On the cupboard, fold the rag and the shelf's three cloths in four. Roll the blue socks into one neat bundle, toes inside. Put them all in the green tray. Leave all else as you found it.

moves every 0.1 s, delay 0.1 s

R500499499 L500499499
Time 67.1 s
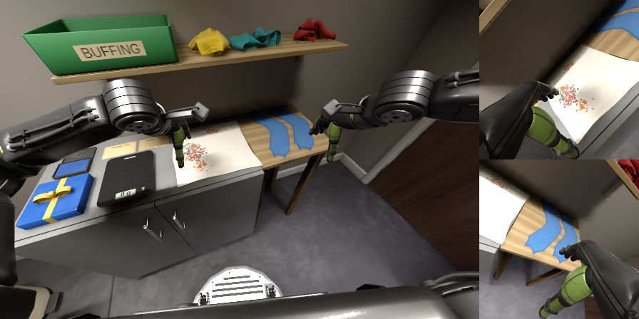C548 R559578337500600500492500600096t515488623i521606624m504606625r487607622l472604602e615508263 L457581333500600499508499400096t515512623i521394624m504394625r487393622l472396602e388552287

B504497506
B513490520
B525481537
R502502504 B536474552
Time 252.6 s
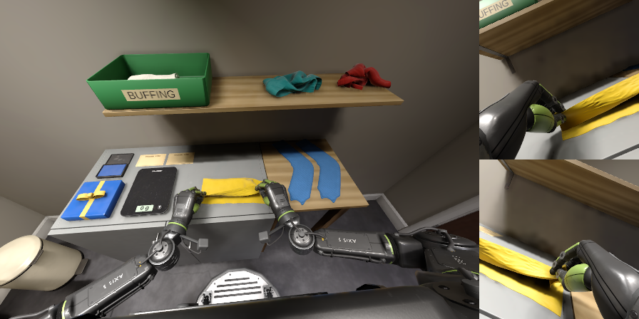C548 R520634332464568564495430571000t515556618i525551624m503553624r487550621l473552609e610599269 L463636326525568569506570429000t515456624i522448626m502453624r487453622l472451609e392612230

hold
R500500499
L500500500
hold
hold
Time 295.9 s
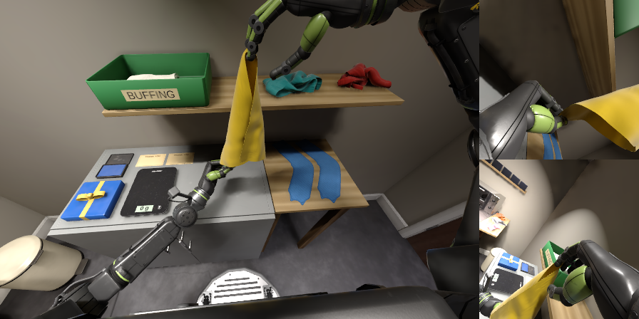C548 R510522329443582510420442515035t515521624i521572625m504572625r487572621l472575609e609543295 L493603338592472527528500404000t515462626i517449626m506455563r490459557l479459551e409622246

Lr500498499l500499500
Ll500499500
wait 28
R500500499 L497498499499500501500
R502501499 L493496498499500503500
R504503498501501500500 L488494497499501505500
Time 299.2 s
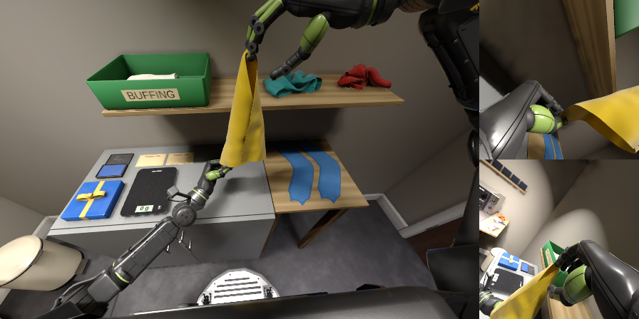C548 R511522329443582510420442515035t515521624i521572625m504572625r487572621l472575609e609543295 L492602338593474527528500404000t515462626i517449626m506455563r490457556l478458551e409622245

R506505498 L484492496498501506500
R508507498500501501500 L479489495498502508500e512508479
R510509499 L475488495497502511500e504503485
R511511500501501501500 L472487495496501513500
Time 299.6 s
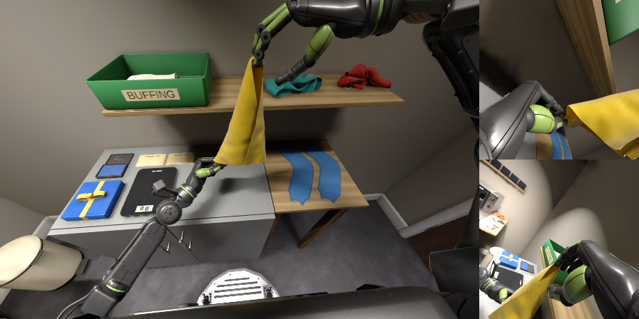C548 R514525329443581512420442516035t515521624i521572625m504572625r487572621l472575609e612545293 L484599337596486525526500403000t515462626i517449626m506455563r490457556l478458551e413625237

R511512500501501501500 L471486495496501513500
R512513499 L471484495496502514500
R513514498500501501500 L471482494496503515500
R513515499 L473482494497502516500
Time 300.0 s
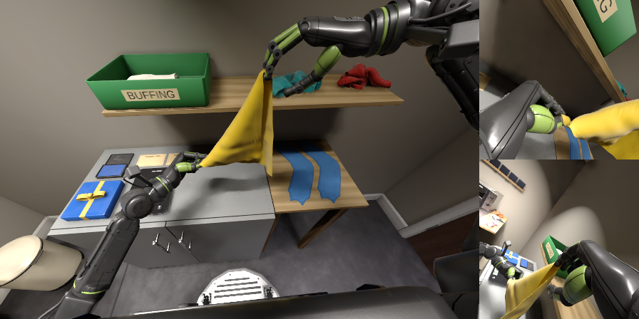C548 R519530330442580513421441517035t515521624i521572625m504572625r487572621l472575609e616549288 L474595335597505524524499403000t515461626i517449626m506455563r490457556l478458551e406622236

R513515499500501501500 L475481494497502516500
R513516498 L479481495497502515500
R513516498500500501500 L483480495497502515500
R513516499 L488481495497502515500
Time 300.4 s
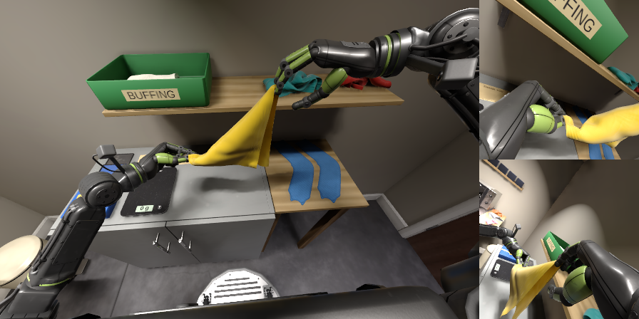C548 R525538330441579514423439518035t515521624i521572625m504572625r487572621l472575609e622553280 L462587333593532520521500402000t515461626i517449626m506455563r490457556l478458551e392612241

R512516499 L493481496498502515500
R511517499 L498480497499502514500
R511518499 L501478497499502514500
R511520498 L502476497499502514500
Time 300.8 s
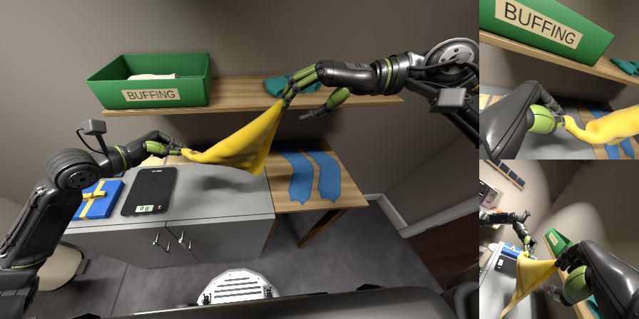C548 R530545330440579514423439518035t515521624i521572625m504572625r487572621l472575609e625556274 L459580331585550516518501402000t515461626i517449626m506455563r490457556l478458551e384601250

R512523498 L503474497499502514500
R512525498 L504472497500503515500
R512525498 L504471497500503515500
R511525498 L504471497500502515500
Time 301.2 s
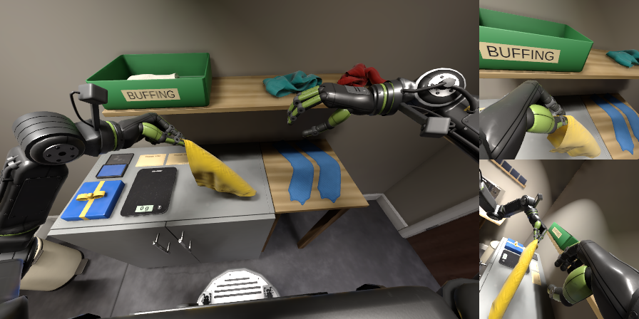C548 R536557330441579514423439518035t515521624i521572625m504572625r487572621l472575609e628557267 L460569331570570513514504401000t515461626i517449626m506455563r490457556l478458551e382589265

R510526498 L504472497501502515500
R509526498 L504473497501502515500
R507524498500500501500 L504474497500502514500
R505522498 L505476497500502513500
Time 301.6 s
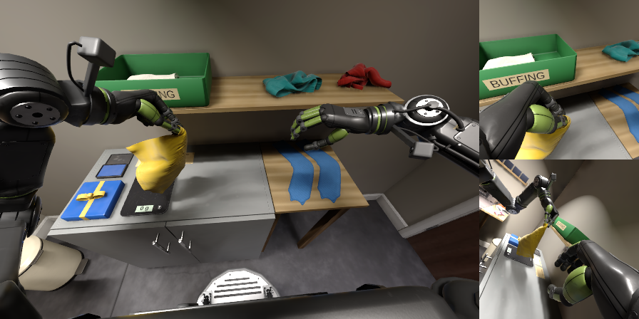C548 R540569330441579515423439518035t515521624i521572625m504572625r487572621l472575609e630557261 L461558330553584512510507401000t515461626i517448626m506455563r490457556l478458551e386575281

R503521498 L505478497501501513500e509465519
R500519499 L506481497502500512500e505461512
R498518498 L508482497502499512500e506461511
R496519498 L511483498502499512500e513460512
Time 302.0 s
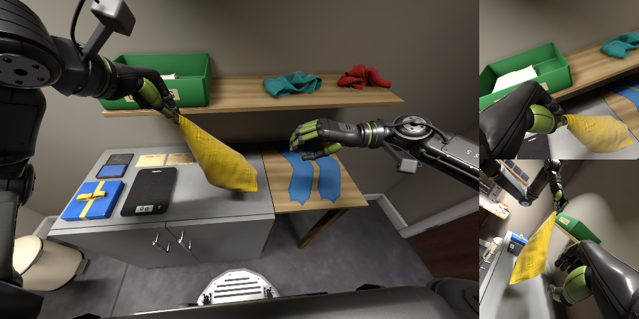C548 R542579330440579515423438518035t515521624i521572625m504572625r487572621l472575609e630558259 L463550329536592512508510401000t515461626i517448626m506455563r490457556l478458551e390559289

R495519498 L513483498502498512500e517460512
R495518499 L515484498502498512500e519460510
R494517498 L517484498503498512500e520460508
R494516498 L517485498503498511500e520462505
